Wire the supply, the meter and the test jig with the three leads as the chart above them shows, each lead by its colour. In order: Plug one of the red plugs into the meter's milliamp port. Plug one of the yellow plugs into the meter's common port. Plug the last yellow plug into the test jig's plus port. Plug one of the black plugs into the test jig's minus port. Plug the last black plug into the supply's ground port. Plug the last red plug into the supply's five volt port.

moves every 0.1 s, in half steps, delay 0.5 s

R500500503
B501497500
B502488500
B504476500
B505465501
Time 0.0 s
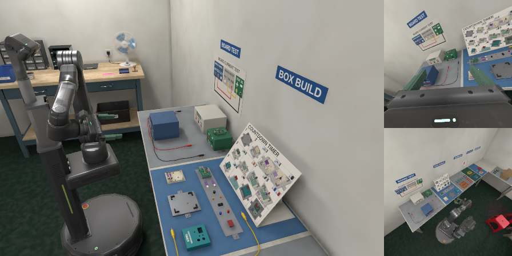C530 R422631481581524554545536418110e360573532

B507455501
B509447501
B510441500
B510437501
B510435501
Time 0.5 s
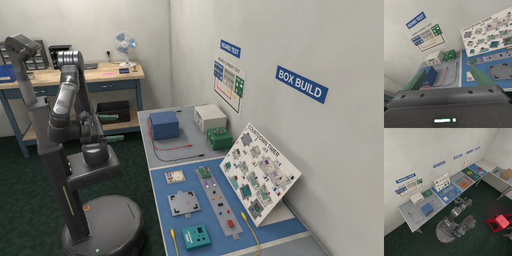C530 R427631474581524554545535418110e366573525

B511436501
B510439501
B509444501
B508451500
B507461500
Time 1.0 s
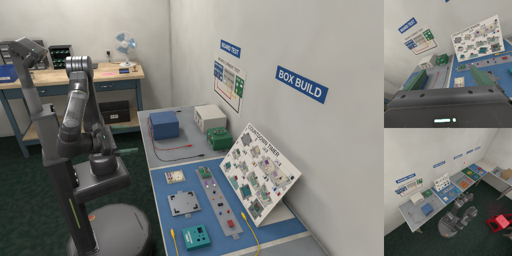C530 R449631449580524555545536418110e387573500

R500498506 B505471501
B503482501
hold
hold
hold
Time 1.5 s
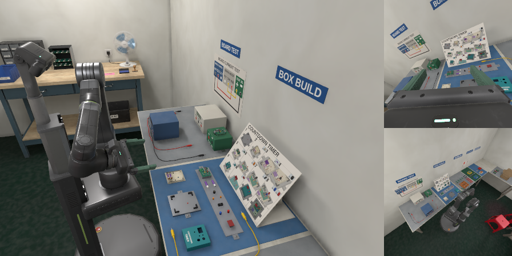C530 R469631426580524555545536418110e405573479

hold
hold
hold
hold
R513500515500496500500
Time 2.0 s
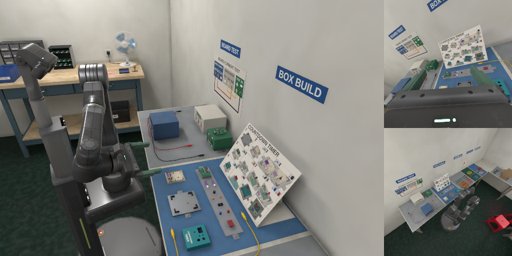C530 R470631425580524555546535418110e408573475

R529502531500492497494
R547506549502488496500
R560506561502484496490
R567506572500482494500
R569506578501482492485
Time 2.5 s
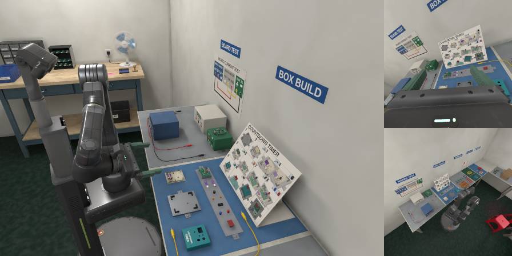C530 R472631425580523556546536419110e409573475

R570506582501484492500
R569504583501486492496
R564504584499488490500
R563502586501490489496
R560502588501492489500
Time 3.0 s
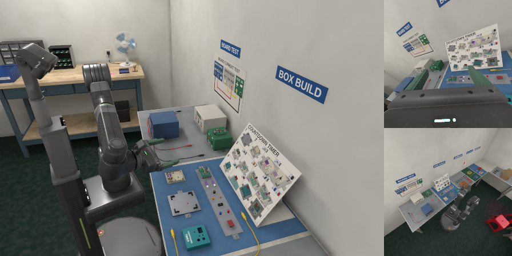C530 R488633441572519567559534427095e412573476

R558500590501494489495
R557500591501496489500
R555500592502498487496
R552500592502500487500
R549500595502502490495
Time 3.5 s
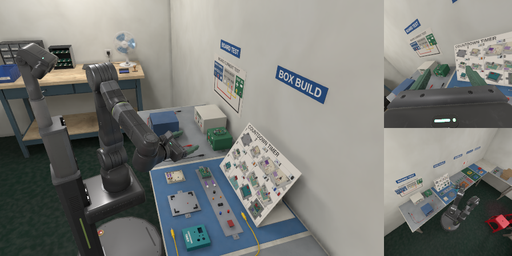C530 R506634464565512575570528434087e416573479

R545500596501504492500
R543500597501506492495
R541504597502510493500
R538508597502512496495
R533512598500514497500
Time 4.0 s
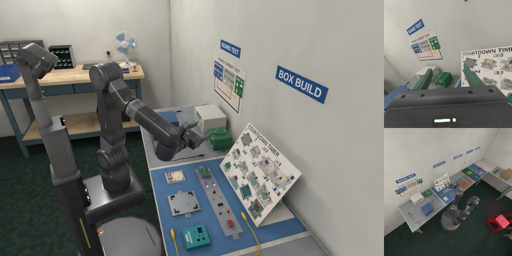C530 R522635491565504576574522436073e419573482

R528516597499516498495
R522524597497518503500
R514532596495520510494
R503542592492522515500
R492552586487522519495
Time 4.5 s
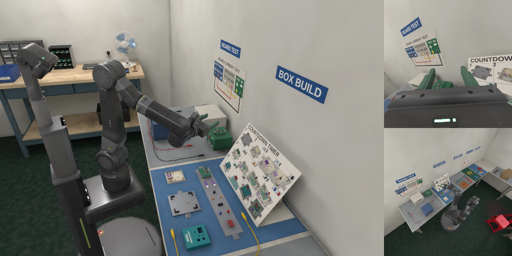C530 R533637517572500569568519429058e420573487

R478564579485520523500
R467570573484516527496
R455572562481512530500
R446572551479510531500
R444566540482506528500
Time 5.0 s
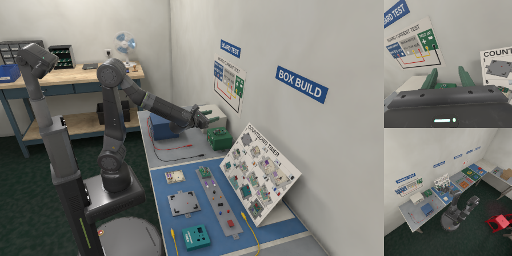C530 R535646539582511555553520417047e421573492

R445562528485504526495
R443562520484502524500
R439560515484502524497
R438556511483504523500
R436554508480504523500
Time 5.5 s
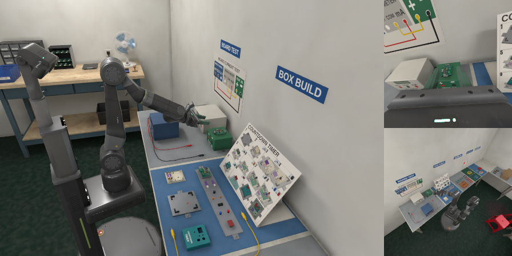C530 R524665555581541541538517409043e420573496

R428552509480502525500
R420552508478502529495
R423546505478500527500
R432536503483498523500
R453524501487498516500
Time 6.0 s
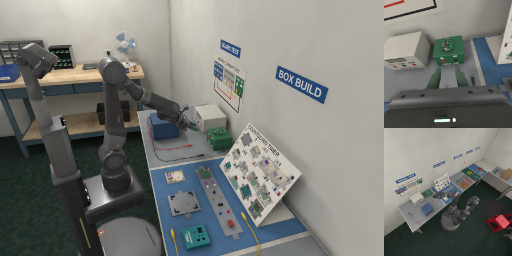C530 R506682559569566529531509405035e419573499

R474516501493500511500
R490508501498500504500
hold
hold
hold
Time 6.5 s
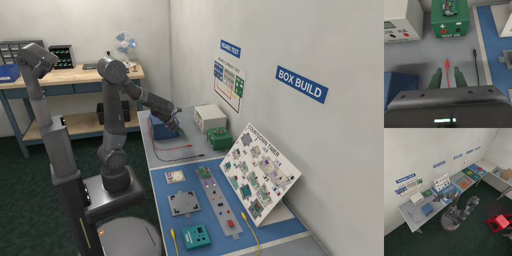C530 R490691560555582518531500405030e418573501

hold
R507510502
R515524505
R526538509500502500500
R532546512
R536550514500502500500
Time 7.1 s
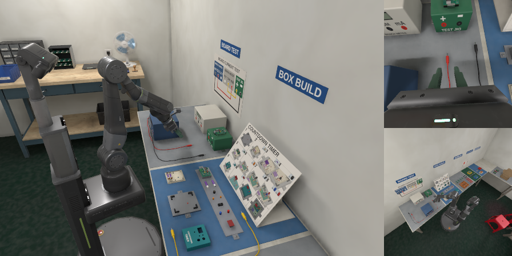C530 R488692560553583517531500405030e418574501

R536550514500504500500
R530548511
R522544507
R515534505
R508524503
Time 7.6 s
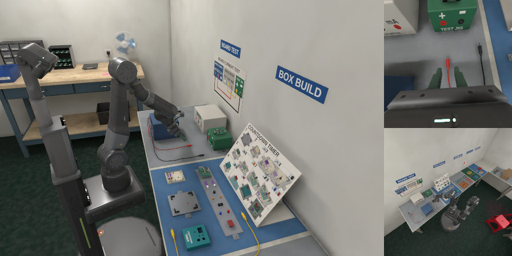C530 R496704563553583516529500404030e430577511

R503512500
hold
hold
R499498498500500500470
hold
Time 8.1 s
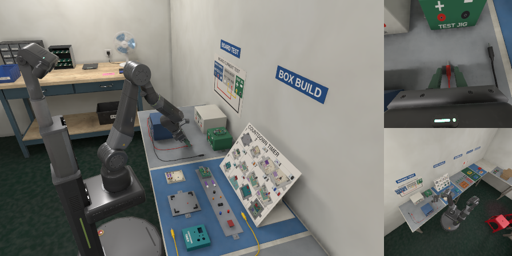C530 R501713565554583516528500404030e441583519

hold
hold
hold
hold
hold
hold
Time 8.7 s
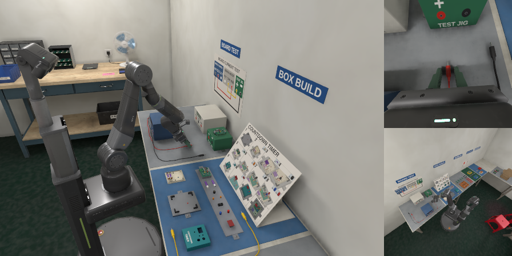C530 R502714565554583516528500404013e442583520

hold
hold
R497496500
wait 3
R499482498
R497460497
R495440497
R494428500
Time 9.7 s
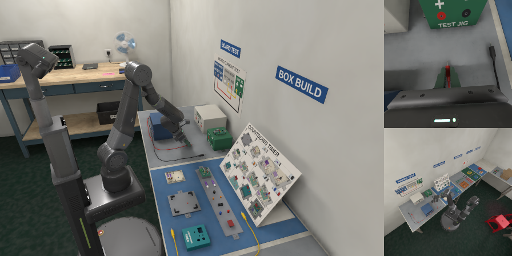C530 R501713565554583516528500404010e441583519

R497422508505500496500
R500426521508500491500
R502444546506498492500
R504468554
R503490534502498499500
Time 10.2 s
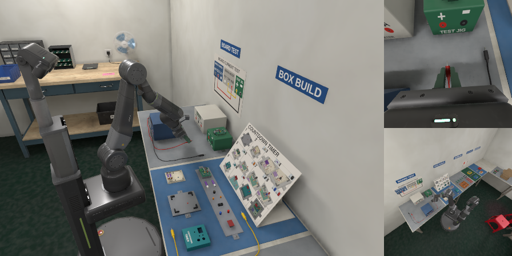C530 R501702565554583515528500404012e433578512

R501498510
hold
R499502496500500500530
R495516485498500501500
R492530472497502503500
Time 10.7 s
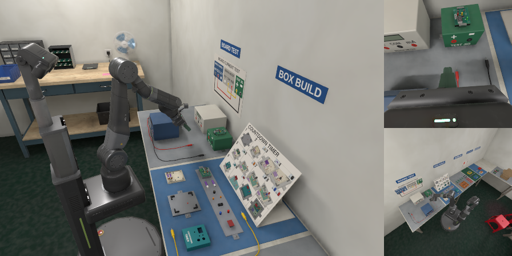C530 R501690575557580519529502404000e428577511

R489546462497502505500
R486554456497502505500
R490546461497502505500
R494530474
R495514488498500501500
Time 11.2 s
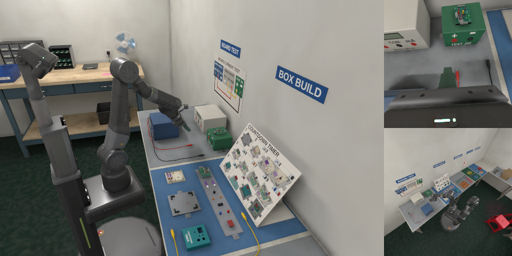C530 R501693572557580518529502404000e429577511

hold
R499500498
hold
hold
hold
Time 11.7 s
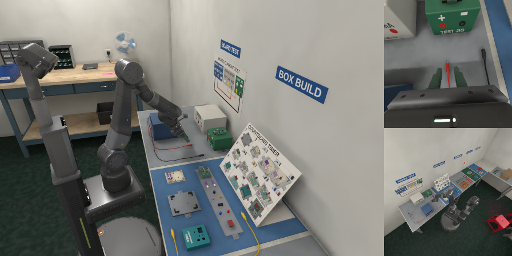C530 R498703564554583516528501404030e433578512

R504510502
R510522505500498500500
R514534507
R514538507500498500500
R510532505500498500500
R507524502
hold
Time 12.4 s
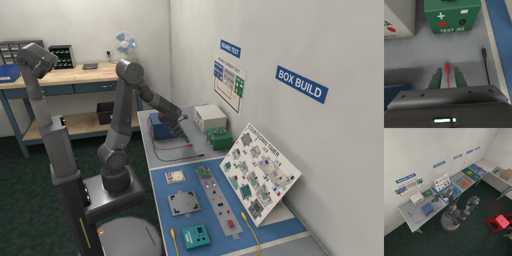C530 R499706565554583516529500404030e435579514

R500502500
hold
R499498498500500500470
hold
hold
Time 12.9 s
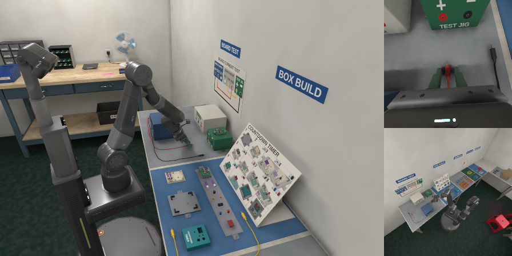C530 R502714566553583517530500405030e442583519

hold
hold
hold
hold
hold
R497482500
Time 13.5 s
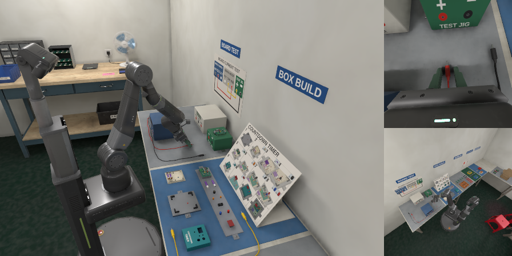C530 R502713566553583517530500405011e442583519

R496462498
R495440497
R496428498
R497422508503498495500
R498426520508498491500
R501444544506498492500
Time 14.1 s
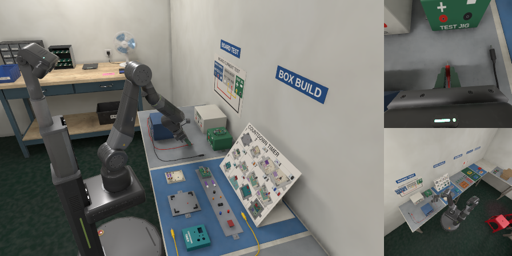C530 R502710566553583517530500404010e439581517

R505466567
R506486584500498500500
R507496591
R507500594501500502500
R507500594500500503500
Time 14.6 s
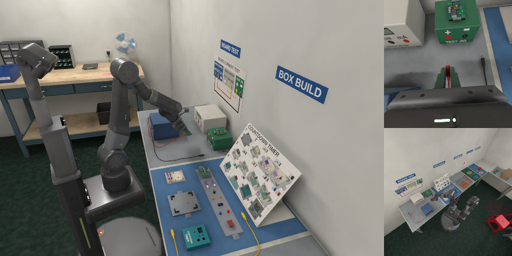C530 R501691571557580520531502405010e428576509

R507506589500502503500
R509514582
R512526561497502503500
R514538538495502504500
R515544521497502503500
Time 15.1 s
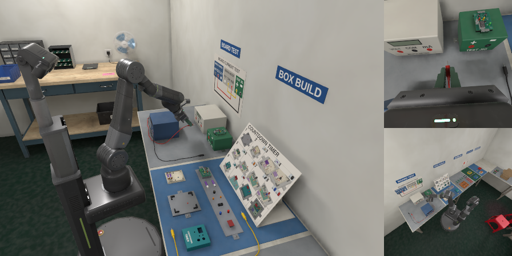C530 R504690597556581520531502405010e434581522

R513542510498502501500
R511534504
R508528501
R506516500
hold
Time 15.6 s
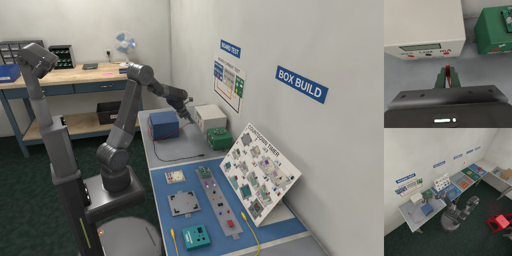C530 R507698610554583516529500404010e442590536

hold
hold
hold
R511498501
R524498503
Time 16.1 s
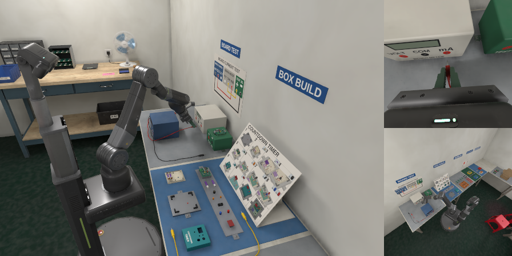C530 R509705611554583516529500404010e445593540

R526498506
R522498505
R517496504
R515498503
R517496504
R520496504
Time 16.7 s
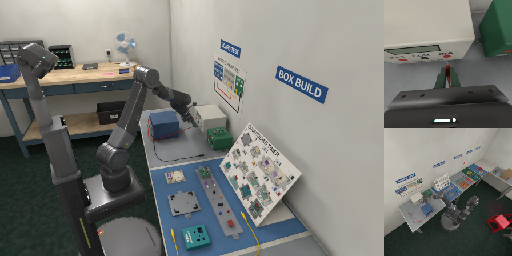C530 R514705612554583516529500404010e447594540

R522496505502500499500
R522496505
R520496504
hold
hold
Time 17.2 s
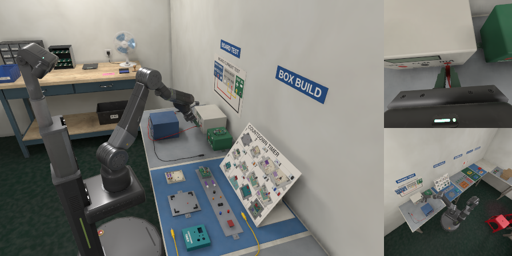C530 R517704613553584515529499404010e449596541

R515496503
R518494503
hold
R517494504
hold
hold
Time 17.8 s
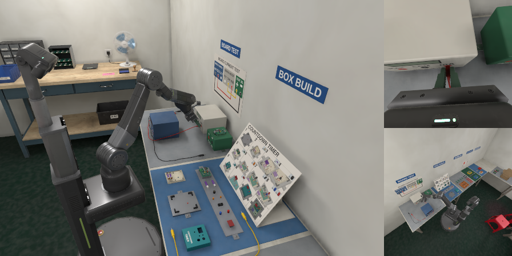C530 R518704613552584515529500404010e450597541

R505496503
R498498501
R497498500
R497498500
hold
hold
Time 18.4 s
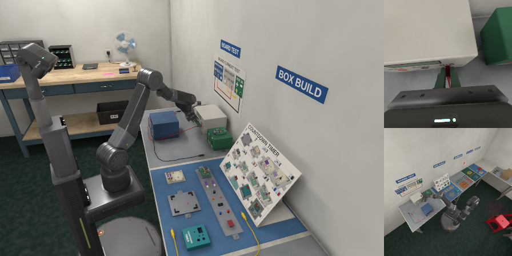C530 R519704613552584515529500404010e451597541

R497498500500500500520
hold
hold
hold
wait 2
R496488495
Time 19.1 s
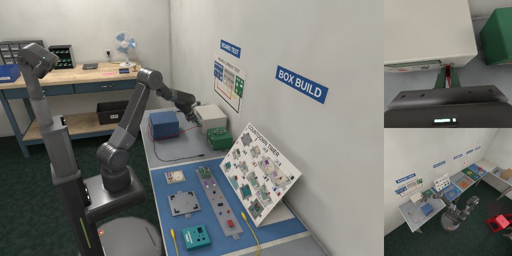C530 R519705613553583515528499404010e450596541

R492470494
R485454486502500499500
R482446476503500497500
R482454455502500496500
R486474425497502497500
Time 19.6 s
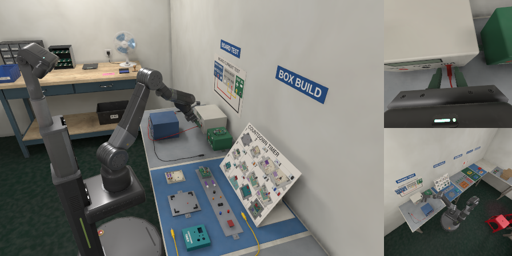C530 R518703613553583516529500404030e449596541

R491492403493502498500
R491500392492502497500
R490500387492500494500
R489500386492500494500
R489500386492498494500
